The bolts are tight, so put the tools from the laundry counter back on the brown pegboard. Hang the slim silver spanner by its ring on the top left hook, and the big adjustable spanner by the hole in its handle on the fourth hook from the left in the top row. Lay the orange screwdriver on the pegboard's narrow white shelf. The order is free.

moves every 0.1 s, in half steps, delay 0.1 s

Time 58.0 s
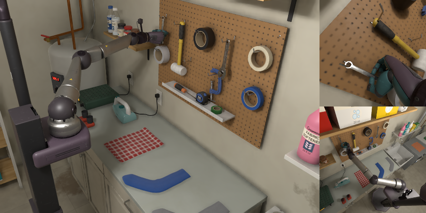C530 R508626709537497593592508463004t517530607i519553608m507544565r490541558l479541553e401638608

hold
hold
hold
hold
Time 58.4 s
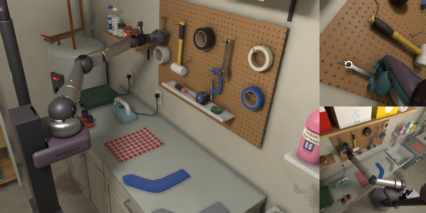C530 R508627711537491592593510463004t518530607i519553608m507544565r490541558l479541553e402645610

Rt500501499
Ri500499500
Rt500499500i500501500
Rt500496501i500503500
Rt499494501i499506500
R499498496t498485503i497521499m500499504r500499503l500498502
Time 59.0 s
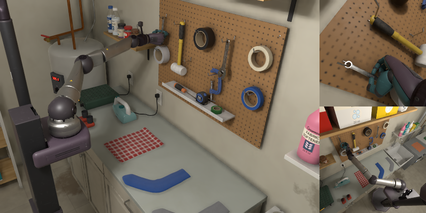C530 R508627711537491592593510463006t518529607i519554608m507544565r490541558l479541553e402645610

Rt497484510i496529510m500500506r500499504l500498503
Rt498479515i497529517m500499507l500499502
Rt500487513i499518515m500500505r500500504l500500502
Rt501494507i500510508l500500502
